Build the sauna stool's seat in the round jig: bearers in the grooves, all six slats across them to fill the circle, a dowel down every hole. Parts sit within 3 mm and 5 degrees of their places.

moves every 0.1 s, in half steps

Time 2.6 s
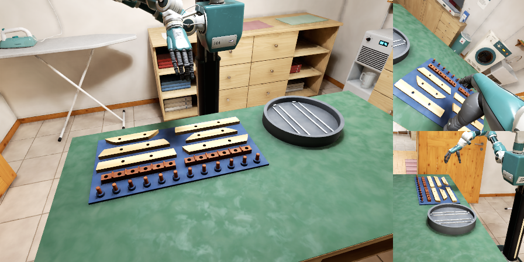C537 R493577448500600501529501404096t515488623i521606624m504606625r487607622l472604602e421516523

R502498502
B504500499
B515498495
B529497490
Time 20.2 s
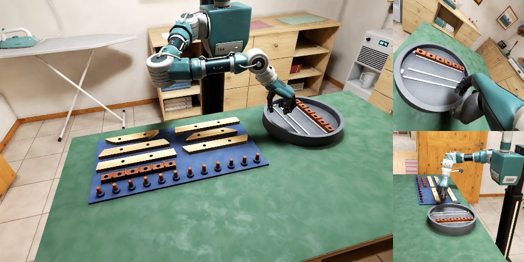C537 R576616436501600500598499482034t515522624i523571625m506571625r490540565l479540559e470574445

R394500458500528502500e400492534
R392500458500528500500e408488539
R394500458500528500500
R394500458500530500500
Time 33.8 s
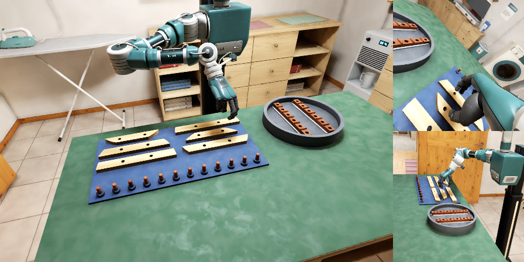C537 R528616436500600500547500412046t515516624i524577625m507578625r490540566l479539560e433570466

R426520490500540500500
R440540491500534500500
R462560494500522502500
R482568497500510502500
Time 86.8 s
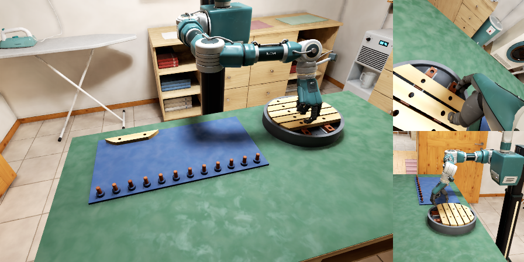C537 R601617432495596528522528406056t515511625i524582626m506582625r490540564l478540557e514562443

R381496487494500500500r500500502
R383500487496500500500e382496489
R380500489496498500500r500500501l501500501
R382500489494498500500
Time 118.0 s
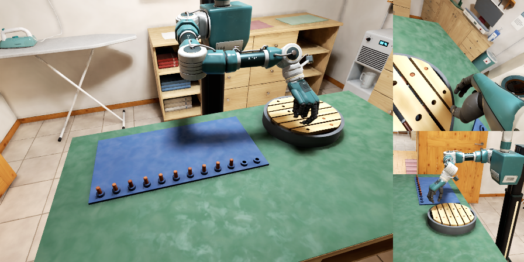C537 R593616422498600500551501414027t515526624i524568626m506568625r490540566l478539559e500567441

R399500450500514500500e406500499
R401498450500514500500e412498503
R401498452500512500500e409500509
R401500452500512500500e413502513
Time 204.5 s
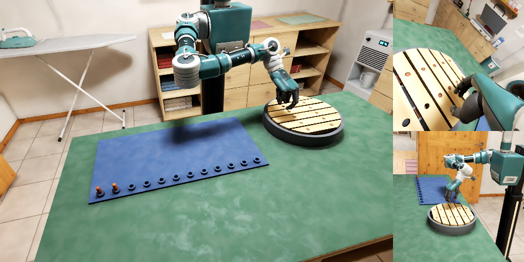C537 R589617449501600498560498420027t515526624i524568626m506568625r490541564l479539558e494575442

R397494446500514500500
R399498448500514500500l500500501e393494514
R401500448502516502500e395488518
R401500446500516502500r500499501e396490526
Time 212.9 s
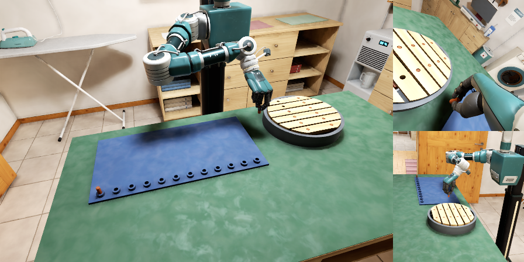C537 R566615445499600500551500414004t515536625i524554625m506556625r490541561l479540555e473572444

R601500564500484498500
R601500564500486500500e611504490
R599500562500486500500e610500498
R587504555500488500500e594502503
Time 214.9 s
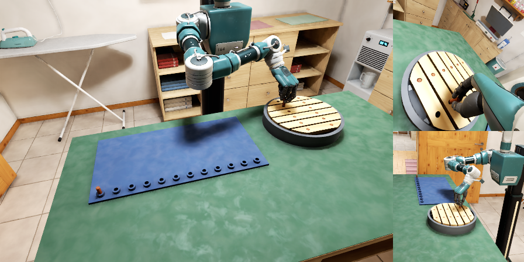C537 R594620464501600500563500423004t515536625i524554625m506556625r490541561l479540555e505577443

R500510502500500502500
R502512502
R504514502498500504500
R504516504498500508500
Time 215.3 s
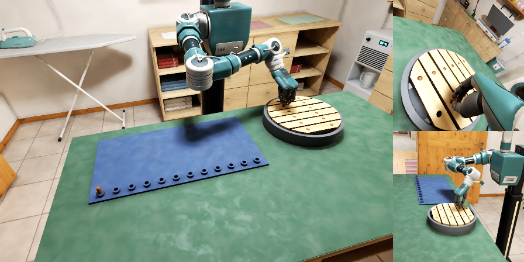C537 R594622464499600500563501423004t515536625i524554625m506556625r490541561l479540555e505578443

R504518504498500508500
R504520504498500506500
hold
R500504502
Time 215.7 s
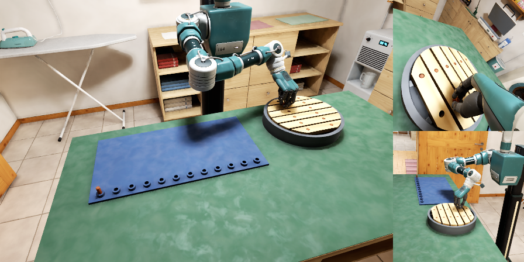C537 R594625464495600499563502423004t515536625i524554625m506556625r490541561l479540555e508579444

hold
R500502502t499505498
hold
Rt500503499i500499500m500499500
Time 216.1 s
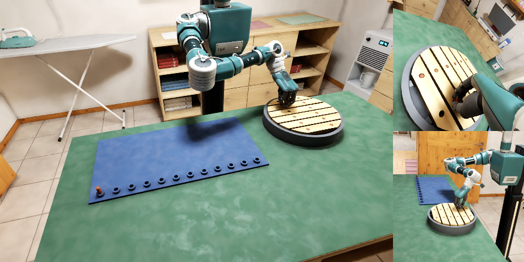C537 R594625464495600499563502423004t515536624i524554625m506556625r490541561l479540555e507579444

R500504502t501500500i500501500m500499500
Rt501499500m500501500
Rt500498500i500502500m500502499
R500502502t500498500i500503500m500503500
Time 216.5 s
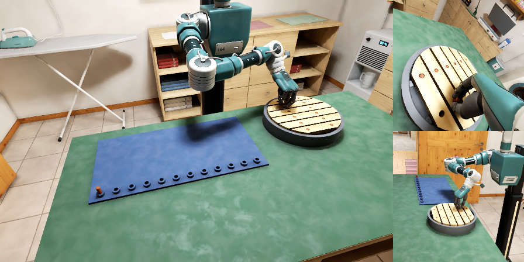C537 R594625464495600499563502423007t515534624i524554625m506557625r490541561l479540555e507579444

R500500502t500497500i500504500m500503500
R498484500t500491500i500513500m500508500r500500502l500500502
R496458500t500488500i500516500m500509500r500499503
R475448487500504500500t500493500i500511500e476468491
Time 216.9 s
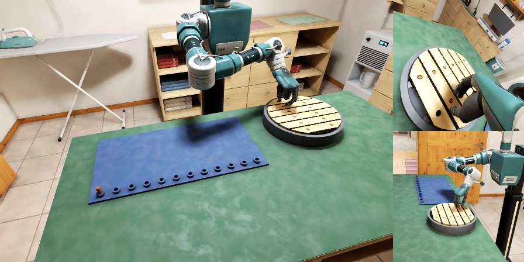C537 R594622463495600499563502423023t515526624i524565625m506564625r490541563l478540556e507577443

R442460469500508500500t500499500i500503500r500500502l500500502e435472486
R411480449500512500500i500499501r500500502e399482488
R399492442500514498500r500500502
R397496442500514498500i500499500
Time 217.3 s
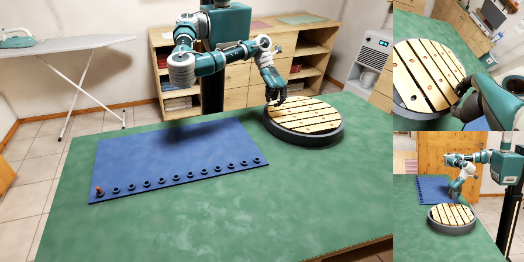C537 R576617453496600499556502417028t515525624i524569626m506568625r490540565l478540558e490573441

R399498442500514500500l501499501
R399500442500514502500e383488521
R401500442500516500500
R401500442500516500500
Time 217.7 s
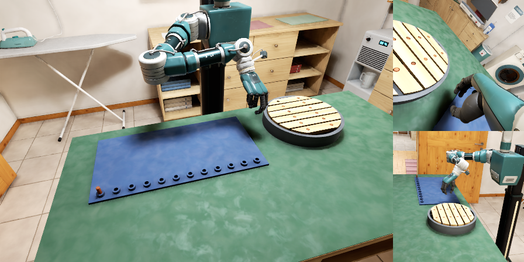C537 R558617442496600500549502413027t515525624i524568625m506568625r490540566l479539559e466572445

R399500442500514500500
R399500442500514500500
R399498442500514500500e403484557
R401498442500514500500e415480557
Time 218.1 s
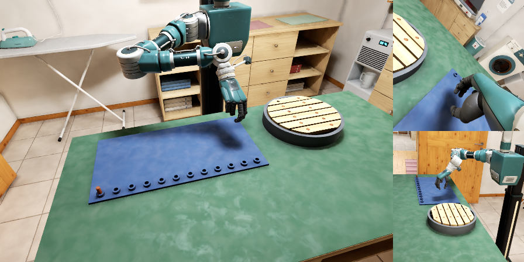C537 R535617429497600501539502408027t515525624i524568625m506568625r490540566l479539559e445570456

R401498442498514500500e422482560
R399500442498516500500e428490562
R399498442500516498500e434488562
R399498442500516498500e447488557
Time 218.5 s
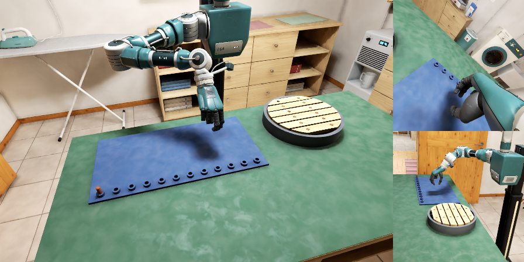C537 R514617417498600501529502404027t515525624i524568625m506568625r490540566l479539559e431567468

R399498442498514500500e453486553
R399498442498514500500
R399498442500514500500
R401498442500514500500
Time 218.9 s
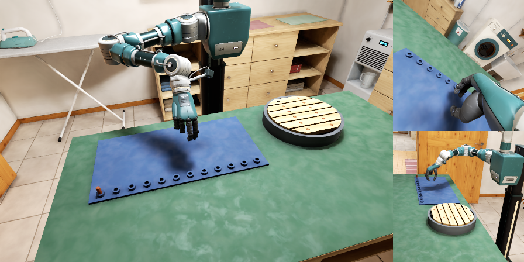C537 R493617405498600501519502402027t515525624i524568625m506568625r490540566l479539559e423565477

R401498442498514500500
R399498442498516500500
R399498442498516500500
R399498442498514500500
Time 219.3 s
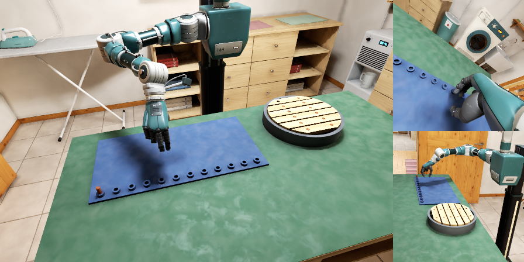C537 R473617392498600501509501400027t515525624i524568625m506568625r490540566l479539559e420564482

R399498442498514500500
R399498444500516498500e500492498
R401498444500516500500
R401496442498514500500
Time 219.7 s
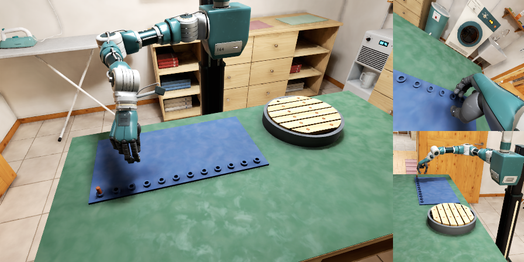C537 R452617380499600501499501400027t515525624i524568625m506568625r490540566l479539559e420563482

R401498442498514500500
R401498442498514500500
R401502444498514500500
R415516451498512500500
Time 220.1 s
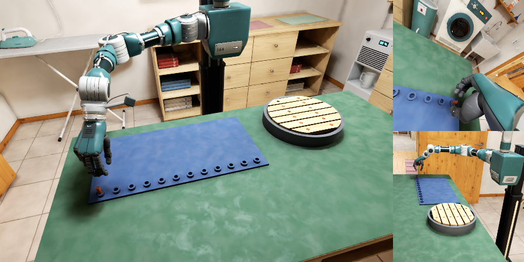C537 R431617368500600501489501401027t515525624i524568625m506568625r490540566l479539559e424565476

R436542464498510502500
R463556480498508502500
R484556493
R498540500
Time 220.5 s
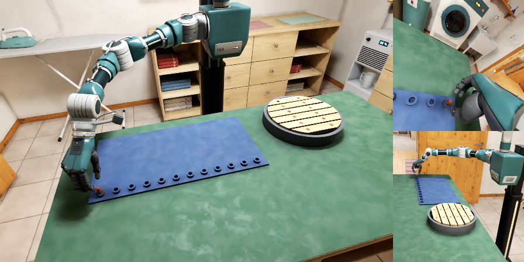C537 R424627364500600500485501401027t515525624i524568625m506568625r490540566l479539559e428569471

R504520502
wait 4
R502496504
hold
hold
hold
R506506502t500503500i500498500m500497500
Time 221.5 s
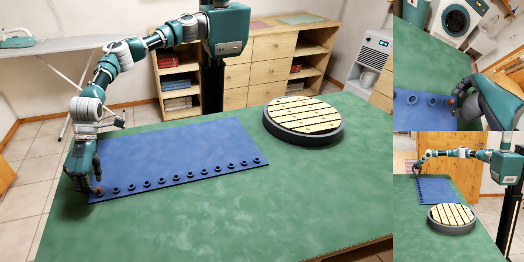C537 R424629364500600500485500401027t515525624i524568625m506568625r490540566l479539559e429570471

R508516502502498500500t500505500i500496500m500495500
R506524502m500495500
R504522504t500504500i500496500m500495500
R502512504t500504500i500496500m500495500
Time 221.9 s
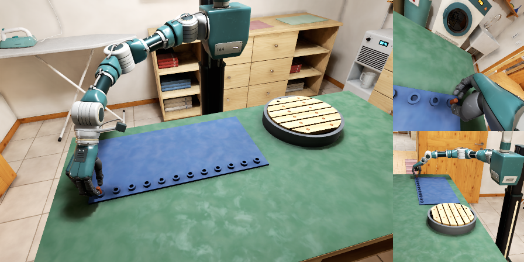C537 R425633364500600501486501401018t515530624i524564625m506562625r490540566l479539559e430571470

Rt500504500i500496500m500495500
Rt500504500i500496500m500495500
Rt500504500i500496500m500495500
Rt500504500i500496500m500495500
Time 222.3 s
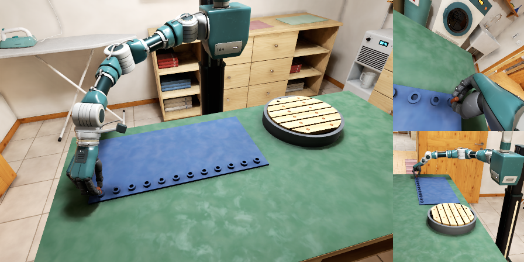C537 R425634364500600501486501401009t515534624i524560625m506557626r490540566l479539559e430571470

Rt500504500i500495500m500494500
Rt500501500i499499500m500499500
R504484504t500505498i499499499m500499498r500500499l500500499
R504458504r500500497l500500498
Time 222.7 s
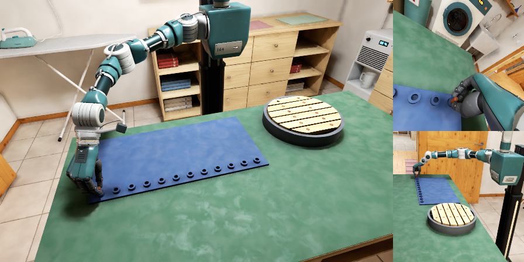C537 R425634364500600501486501401005t515535625i524557626m507553626r490540566l479539559e430571470

R514430509l500500497e489470509
R529416516500496500500r500500497
R555422525500492500500t500503499i499497499r500501498l500501498
R580446535500488500500r500501498
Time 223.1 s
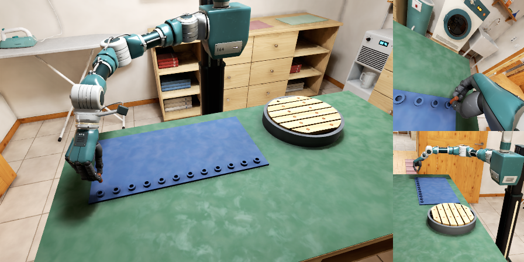C537 R430619366500600501488501401004t515537624i524558625m507554625r490540562l478540556e426565473

R600470544500486500500
R610488546500486500500
R613496549500486500500
R613500549502484500500
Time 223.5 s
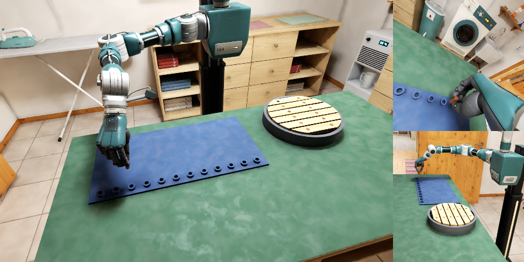C537 R451615375499600500498500400005t515536624i523558625m507554625r490541561l478540555e423564477

R611500548502484500500
R611500548502484500500e504494492
R613500549500484498500
R611498550500484500500
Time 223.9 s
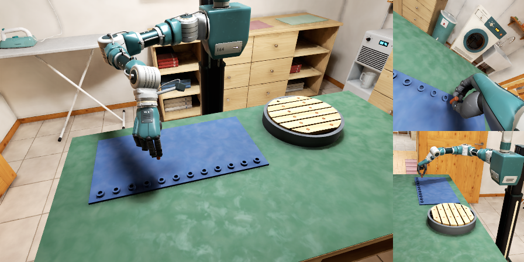C537 R473615384499600500509500400005t515536624i523558625m507554625r490541561l478540555e423564476

R611500554500484500500
R609498556500484500500
R607500558500486498500
R607498562502486500500
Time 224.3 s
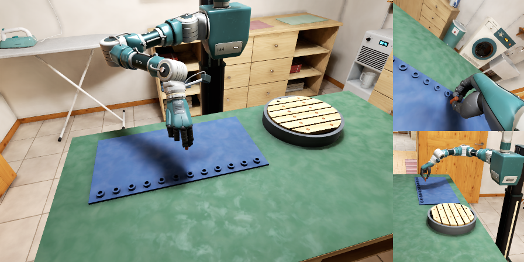C537 R495615395499600500519500402005t515536624i523558625m507554625r490541561l478540555e427565472

R605500564502486500500
R602500566500484500500e530502468
R600500570500484500500
R600498572500486500500
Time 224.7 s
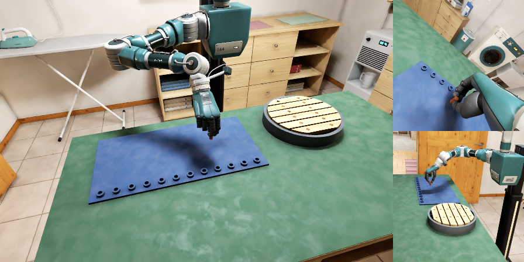C537 R513615406499600500528500404005t515536624i523558625m507554625r490541561l478540555e433566466

R600500574500486500500
R598500574500486500500
R594500575502486500500e557508457
R594500579502486498500e563506458
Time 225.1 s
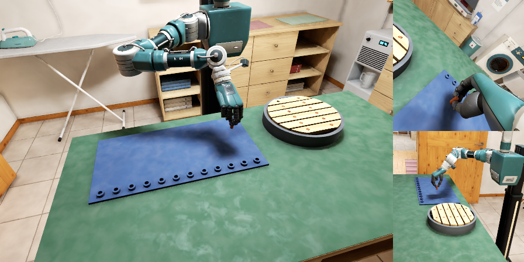C537 R535615422499600500538500408005t515536624i523558625m507554625r490541561l478540555e443569457

R591500581500486500500e567508458
R591500583500486500500e579508456
R591498583500486500500
R589500583500486500500
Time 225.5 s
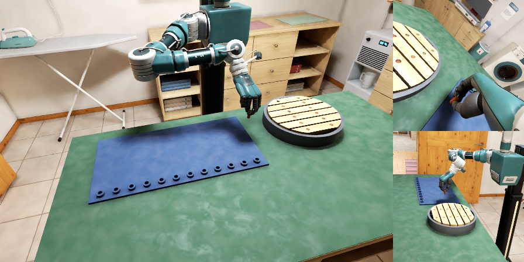C537 R554615438500600500547500412005t515536624i523558625m507554625r490541561l478540555e460570448

R589498583500486500500
R589500585500486500500
R589500585500488500500e615510481
R587500583500488500500e613502486
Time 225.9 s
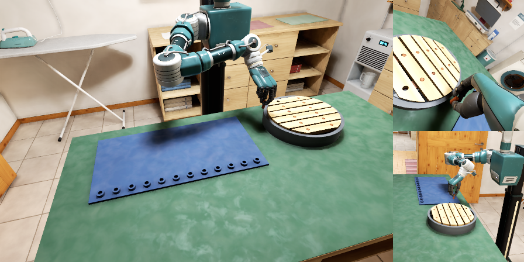C537 R571615455500600500555500416005t515536624i523558625m507554625r490541561l478540555e482573442

R587500583500486500500
R587500583500486500500
R576504572500488500500
R555512551
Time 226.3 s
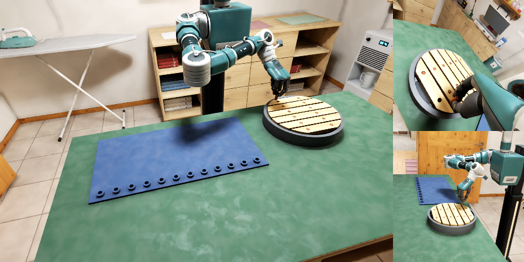C537 R589615471499600500562500422005t515536624i523558625m507554625r490541561l478540555e505574442

R530514530500496498500
R511510515
hold
R500500502
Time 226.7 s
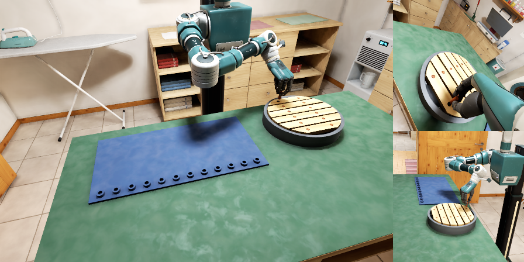C537 R592618474500600500564500423005t515536624i523558625m507554625r490541561l478540555e510576444

hold
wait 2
R500500500
hold
R500502502
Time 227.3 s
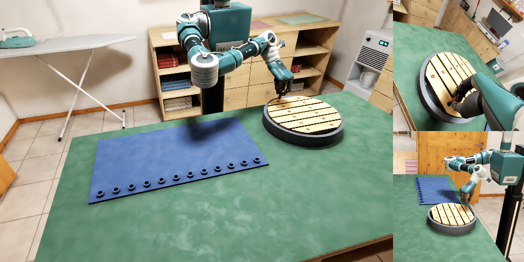C537 R592617474500600500564500423005t515536624i523558625m507554625r490541561l478540555e509576443

hold
R500500502
hold
R500500502502500500500
R494500502507500488500
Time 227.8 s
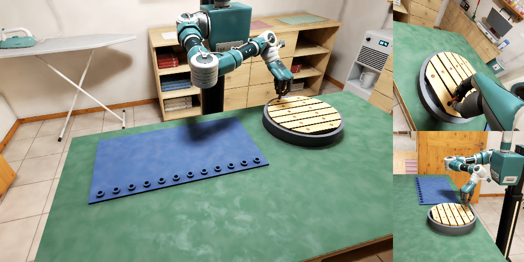C537 R592618474500600500564500423005t515536624i523558625m507554625r490541561l478540555e509576443

R488498499511500479500e440520495
R488498499509500480500e450516497
hold
R502500502502500498500
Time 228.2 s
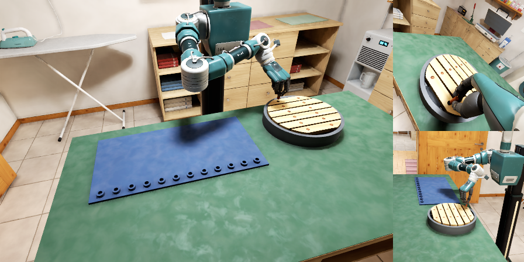C537 R590617474511599506564498423005t515536624i523558625m507554625r490541561l478540555e501579443

hold
hold
R502508502t499504499m500499500
R504516502
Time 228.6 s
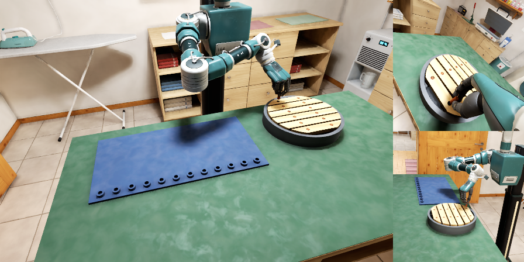C537 R591618474511599507564498423005t515536624i523558625m507554625r490541561l478540555e501579443

R504518502
R502514502
R500512502
R500512502
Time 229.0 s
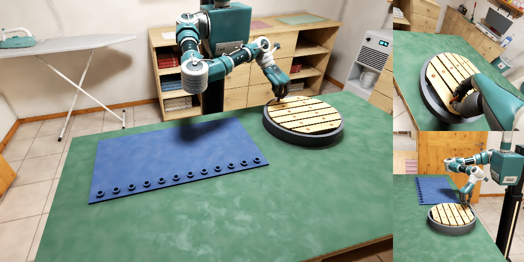C537 R591621474511599507564498423004t514537624i523558625m507554625r490541561l478540555e501581443

R502522502498500500500
R502528502
R502522504
hold
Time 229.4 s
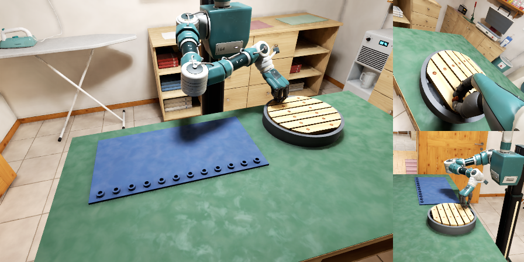C537 R591625474512599506564497423004t514537624i523558625m507554625r490541561l478540555e500584444

hold
R500504502t500503499i500498500
R500506502t500501500i500499500
Rt500499500i500501500m500501500
